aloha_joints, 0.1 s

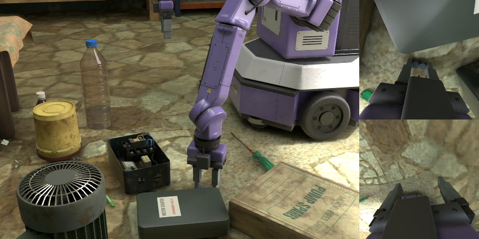R joints 127 44 58 108 85 93 -154, 477 -178 284, 0 0 -100, 0 -100 0, 94. L joints 117 25 -17 91 18 -27 31, 436 479 14, 0 1 -100, 91 -42 0, 38. Torso joints 12. Camera 619 1444 661, -11 -90 -42, -99 12 -1
[2.039, 0.442, -0.304, 1.595, 0.316, -0.465, 0.547, 0.41, 2.213, 0.764, 1.005, 1.880, 1.491, 1.628, -2.687, 1.00, 0.012]

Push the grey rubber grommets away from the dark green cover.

[2.054, 0.444, -0.305, 1.623, 0.298, -0.446, 0.515, 0.39, 2.213, 0.764, 1.005, 1.880, 1.491, 1.628, -2.687, 1.00, 0.012]
